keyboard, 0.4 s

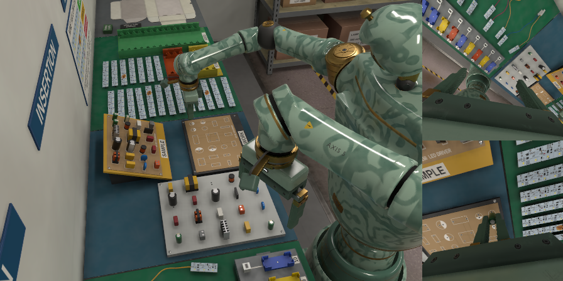R -83 883 1109, 0 100 0, -19 0 98, 15. L 102 572 454, 0 100 0, -66 0 75, 110. Base. Camera 931, -1 68 74, 100 1 0

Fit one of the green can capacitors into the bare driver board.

R> d1 f5 s1 x15
